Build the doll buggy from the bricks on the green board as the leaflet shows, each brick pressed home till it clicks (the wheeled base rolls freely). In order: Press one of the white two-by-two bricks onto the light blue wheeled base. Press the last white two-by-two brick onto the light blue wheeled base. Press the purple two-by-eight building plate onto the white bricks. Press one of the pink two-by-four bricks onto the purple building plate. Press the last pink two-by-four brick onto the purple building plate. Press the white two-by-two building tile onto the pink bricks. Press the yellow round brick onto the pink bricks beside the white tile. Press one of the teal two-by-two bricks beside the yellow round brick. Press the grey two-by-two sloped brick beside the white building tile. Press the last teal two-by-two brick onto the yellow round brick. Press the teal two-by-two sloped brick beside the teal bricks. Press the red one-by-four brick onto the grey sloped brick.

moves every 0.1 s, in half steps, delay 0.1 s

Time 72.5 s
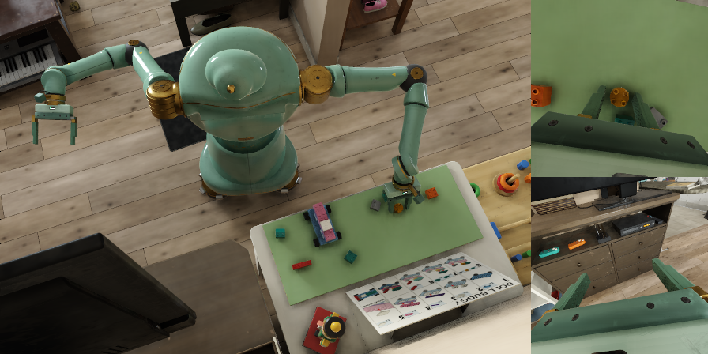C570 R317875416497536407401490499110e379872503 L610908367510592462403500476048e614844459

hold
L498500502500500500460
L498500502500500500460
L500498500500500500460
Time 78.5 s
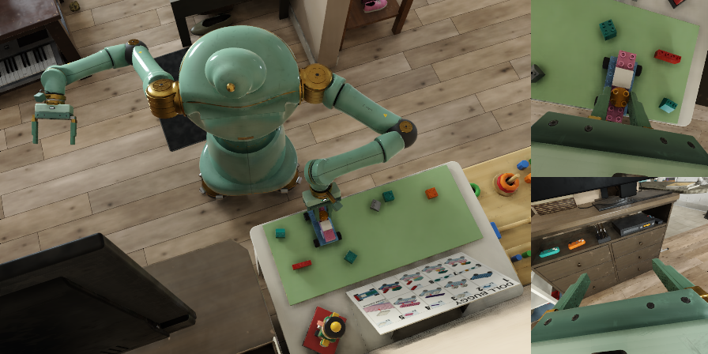C570 R317875416497535407401490499110e379872503 L542889356512592463405500469030e601842409

L500500502502500500512
L500498502
hold
L500496500
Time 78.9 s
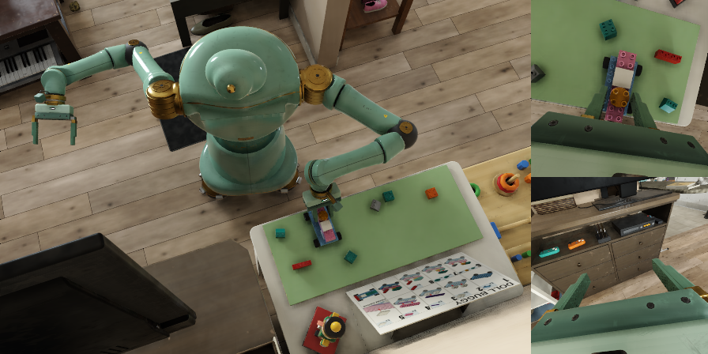C570 R317875416497536407401490499110e379872503 L542889356512592463405500469042e600842408

hold
hold
hold
L504472498500502500500
L507446491500508500500
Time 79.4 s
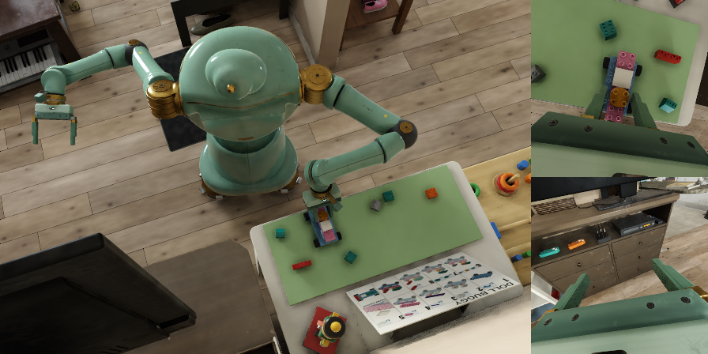C570 R317875416497536407401490499110e379872503 L542889355512592463405500469042e600842408

L518452478500520500500
L528474465500532500500
L533488456500538500500
L531496456500538500506
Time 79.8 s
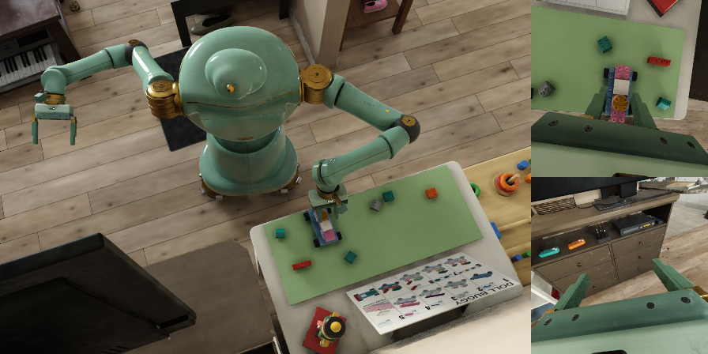C570 R317875416497535407401490499110e379872503 L546880351507592462402500483042e602839411

L532498458498538500500
L534502458498538500500
L534504458500538500500
L532506458500538500500
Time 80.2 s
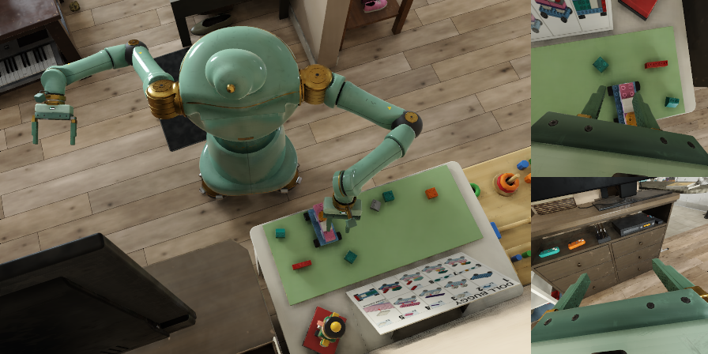C570 R317875416497535407401490499110e379872503 L553880341496592461401500512048e604840415

L532508458498538500500
L532510460498536502500
L532518460498536500500
L530530460498536500500
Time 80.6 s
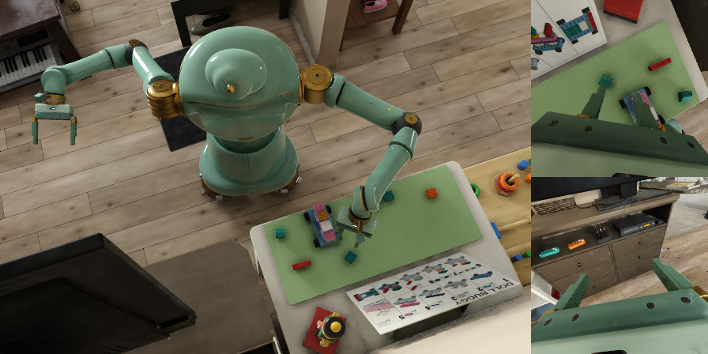C570 R317875416497535407401490499110e379872503 L560882332484592464408500539048e604842414

L523550471498528500500
L514562484498518500500
L507556493
L502540500
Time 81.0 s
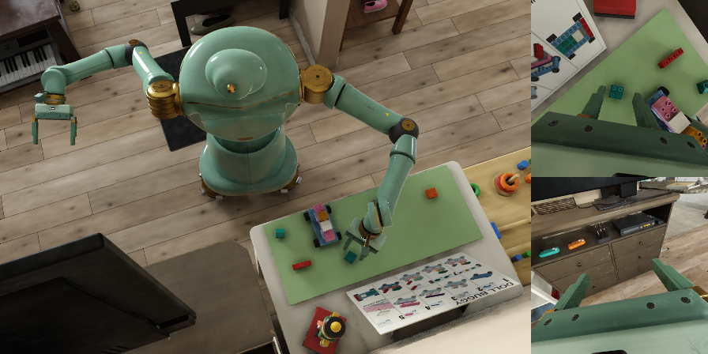C570 R318875416497536407401490499110e379872503 L565892325477592467418500558048e603846412

L500522502
hold
hold
hold
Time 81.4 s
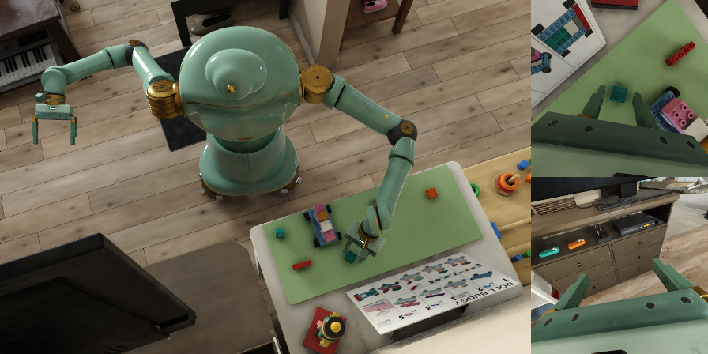C570 R317875416497536407401490499110e379872503 L566897325477592467418500558048e602848412

hold
L498510500
L498524500
L498540500502502500500
L500544500
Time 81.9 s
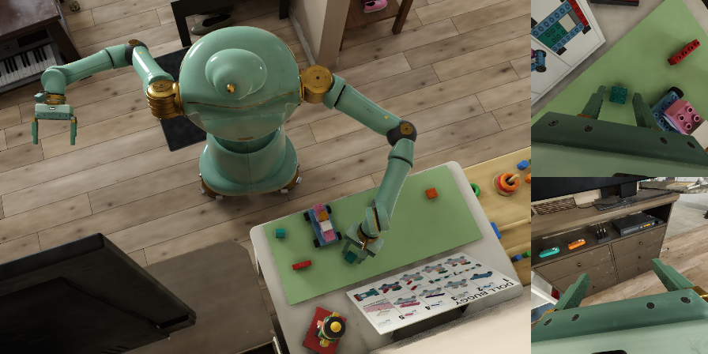C570 R317875416497536407401490499110e379872503 L565901325477592467418500558048e602849412

L500536502
L500520502
L500510502
L500502500
